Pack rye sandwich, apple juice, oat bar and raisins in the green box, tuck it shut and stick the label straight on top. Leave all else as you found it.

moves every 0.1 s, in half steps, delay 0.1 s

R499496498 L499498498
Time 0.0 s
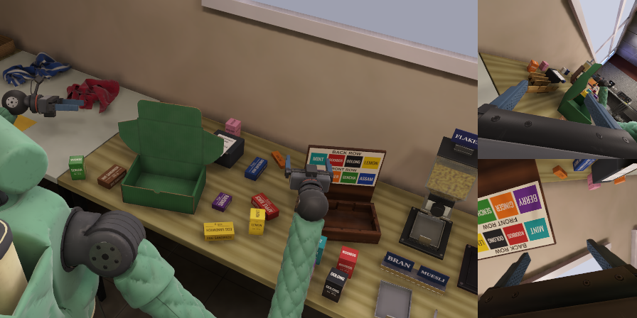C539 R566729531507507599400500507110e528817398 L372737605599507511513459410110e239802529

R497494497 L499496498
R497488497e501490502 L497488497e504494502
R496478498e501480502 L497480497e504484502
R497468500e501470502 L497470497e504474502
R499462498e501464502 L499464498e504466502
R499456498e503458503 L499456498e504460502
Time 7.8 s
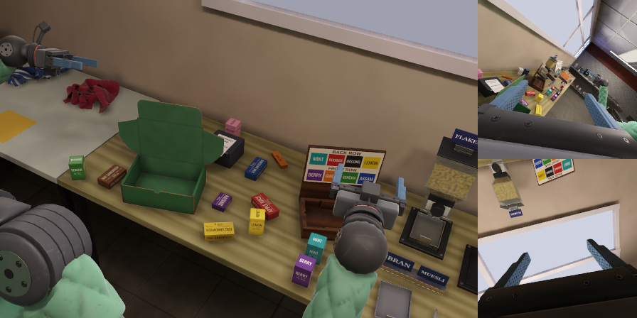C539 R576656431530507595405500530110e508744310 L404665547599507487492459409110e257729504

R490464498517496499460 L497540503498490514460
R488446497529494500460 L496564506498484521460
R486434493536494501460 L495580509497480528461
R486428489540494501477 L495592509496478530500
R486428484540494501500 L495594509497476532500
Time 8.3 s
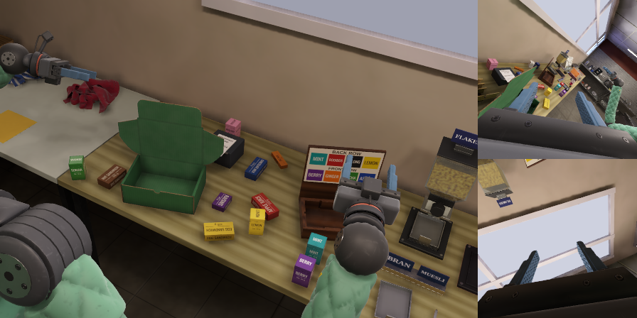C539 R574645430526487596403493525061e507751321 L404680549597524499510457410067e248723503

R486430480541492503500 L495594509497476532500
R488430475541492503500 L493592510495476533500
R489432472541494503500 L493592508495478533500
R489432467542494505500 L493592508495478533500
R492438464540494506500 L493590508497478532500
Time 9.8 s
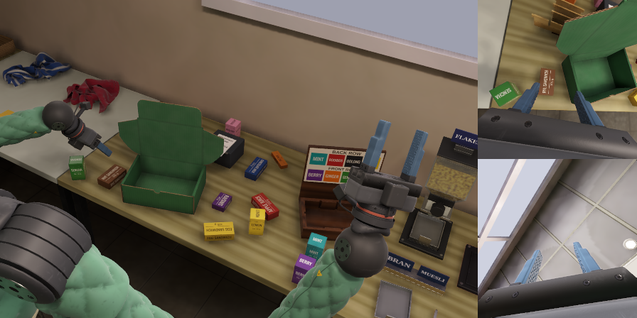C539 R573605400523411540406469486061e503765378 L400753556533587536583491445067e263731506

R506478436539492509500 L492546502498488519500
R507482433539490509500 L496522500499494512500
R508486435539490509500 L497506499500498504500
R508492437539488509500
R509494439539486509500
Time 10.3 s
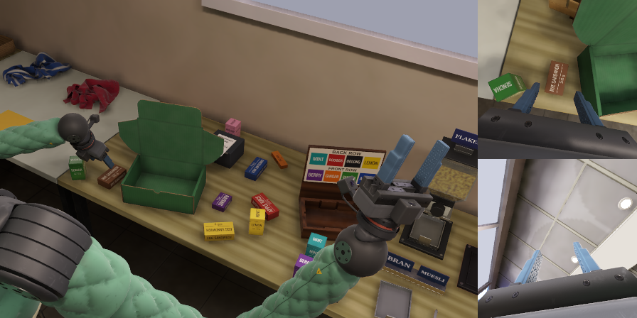C539 R575602384528405510410470468061e502763395 L399762556520591537587500451067e267733506

R512498440539486509500
R514502445537484509500
R519508450534482511500
R522510457530480513500
R526512475517486514500
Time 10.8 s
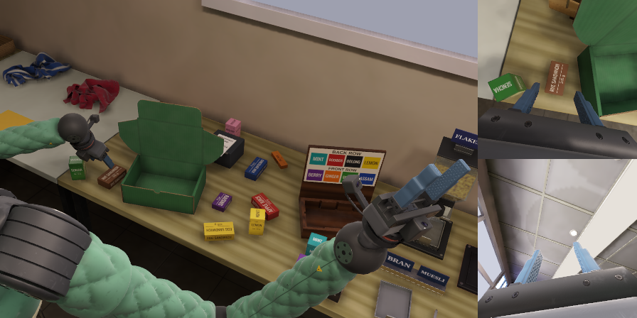C539 R580603371537408485419476446061e502762397 L399762556520591537587500451067e267733506

R527512496504490518500e506518378
R529512511496494520500e507514362
R528512522488498521500e507504361
R529516535477504522500e507494361
R522526547471504524500e498490367
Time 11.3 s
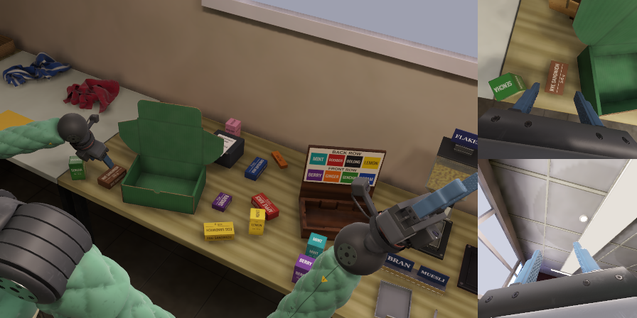C539 R588607372553416488427463442061e504764361 L399762556520591537587500451067e267733506

R510540561471500529500e488492382
R499554571475494531500e482490389
R493564576475490531500e483484387
R488570580477488532500e489476389
R486574579480486533500
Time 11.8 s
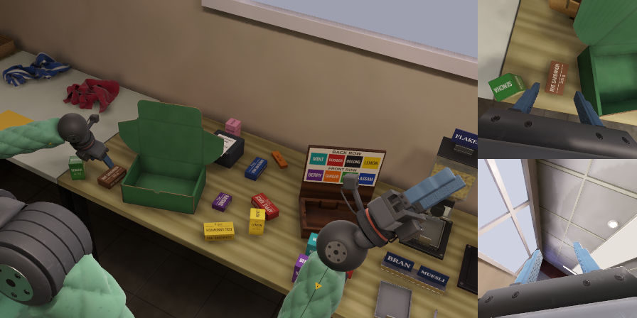C539 R590621389572431509442434452061e500761331 L399762556521591537587500451067e267733506

R483576583481486535500
R480576582482486532500
R478578582482484532500
R477580583483484534500
R476580581483484534500e527460463
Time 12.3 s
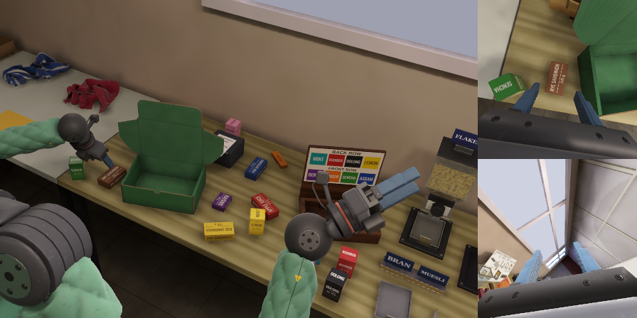C539 R586641411586458528471414459061e501754316 L399762556520591537587500451067e267733506

R476580581483484534500
R476580581483484534500
R474582582484484536500
R473580581483484534500
R471582581483484534500
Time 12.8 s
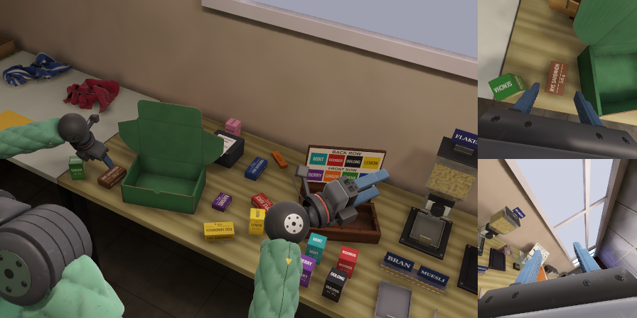C539 R581663432590490543504404471061e509746312 L399762556520591537587500451067e267733506

R471582581483484534500e551462516
R470580580483484534500
R470580580484482536500
R469582580484482536500
R470580578485484533500
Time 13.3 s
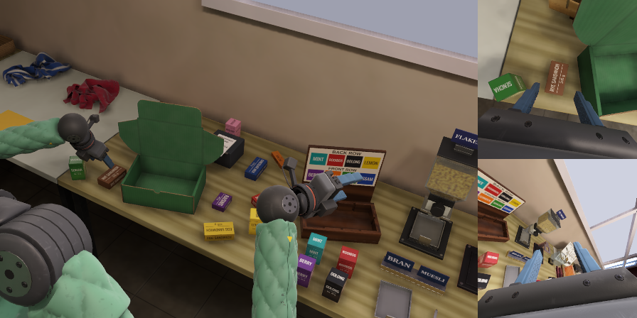C539 R574685453580524555536408488061e520738318 L399762556520591537587500451067e267733506

R467578577485484533500
R467580577483484534500
R465580578483484534500
R467578577483484534500
R467576577485484535500
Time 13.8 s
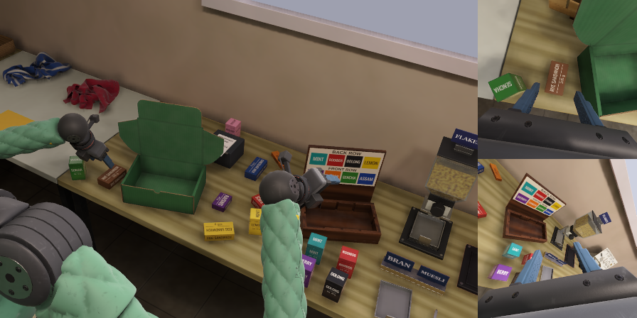C539 R566707474561554558562422507061e530732330 L399762556520591537587500451067e267733506

R467578577484484536500
R464578576485484533500
R464576576485484533500
R463576574485484535500e506518590
R463574574484482536500e499526595
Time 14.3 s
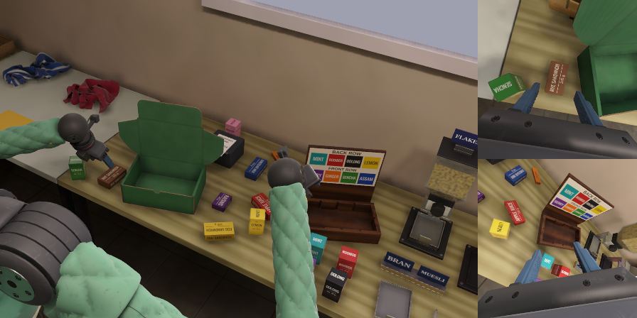C539 R558728494533576555580446526061e536731347 L399762556520591537587500451067e267733506

R462576577484482536500e491530601
R465572573485484533500e487528601
R463574574485484533500e481530603
R463574574485484533500e477532609
R466568570486486533500e473528609
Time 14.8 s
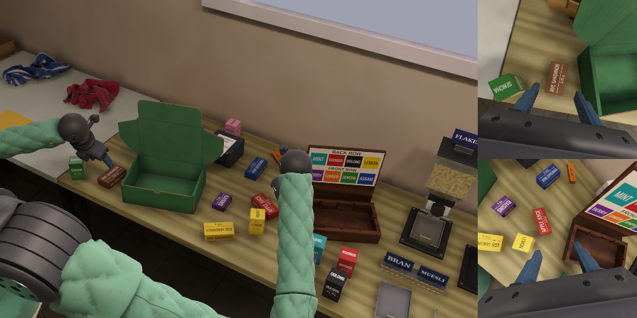C539 R549749514499589545587478545061e533738372 L399762556520591537587500451067e267733506

R470560560487488528500
R473548547488490523500
R484526527495494513500
R492508510498498505500
hold
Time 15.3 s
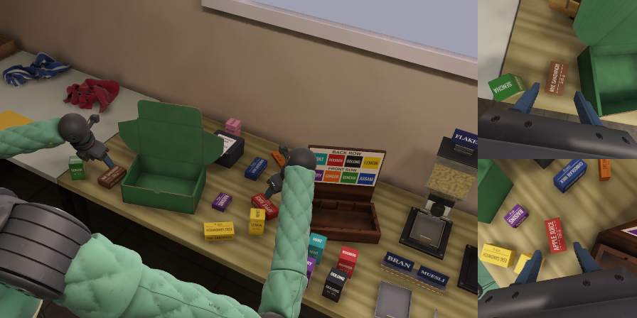C539 R544762526477590536585500553061e528742386 L399762556520591537587500451067e267733506

hold
hold
hold
hold
R498494496 L497496497
hold
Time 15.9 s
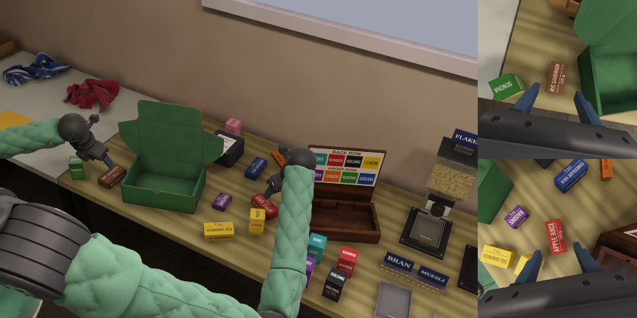C539 R544762526477591536585500553061e528742386 L399762556520591537587500451067e267733506

hold
hold
R496498500 L498500501
R492512506 L502514508
R486530513500498500500 L507532515
R480554523 L513554525
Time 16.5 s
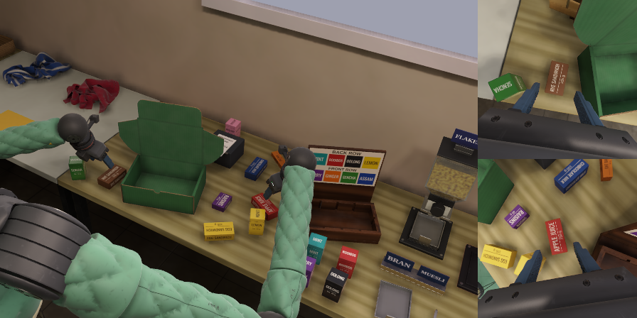C539 R543764527477591536585500553061e527743387 L399764557520591537587500451067e268734506

R475568527 L516568530
R474572525 L514572526
R482562519 L509564520
R490546511 L506548513
R492538506 L503538507
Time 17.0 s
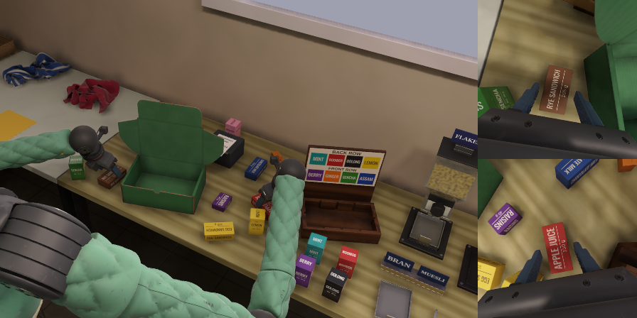C539 R538780533477591535584500554061e522748391 L403781564520591537587500451067e272738504

R496518502 L501520502
hold
R498496501
R497496499
R497496499
hold
